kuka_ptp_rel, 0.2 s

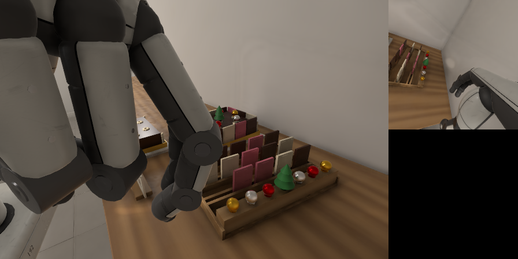R joints 46 -21 123 5 53 -46, 409 -264 1021, -1 0 -100, 92 -40 -1, 74, tips 22 17 177, 33 113 178, 9 113 178, -14 57 94, -31 55 85. Torso joints 395. Camera 438 -406 1121, 27 87 -41, 94 -33 -6

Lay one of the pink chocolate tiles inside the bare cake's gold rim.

PTP_REL {A1 -5.78, A2 0.32, A3 0.83, A4 -7.40, A5 -4.14, A6 16.42}
GRIP(55.6)
SET_thumb({thumb_x 0.0, thumb_y 6.2, thumb_z 0.0})
SET_index({index_x 0.0, index_y -7.9, index_z 0.1})
SET_middle({middle_x 0.0, middle_y -7.6, middle_z 0.0})
